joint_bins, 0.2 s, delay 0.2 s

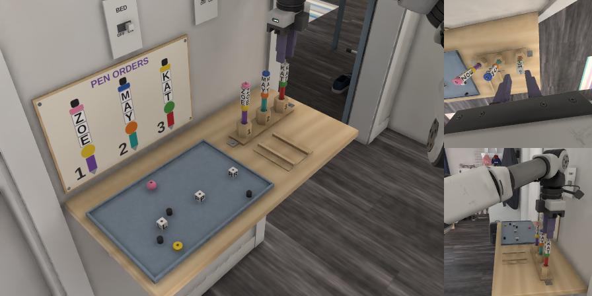R joints 67 105 -74 103 -72 102 -143, 695 -106 178, 0 0 -100, 4 -100 0, 29. Torso joints 557. Camera 170 684 670, 52 -56 -65, -73 -68 -1

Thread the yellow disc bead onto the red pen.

114 135 132 137 138 125 156 68 128
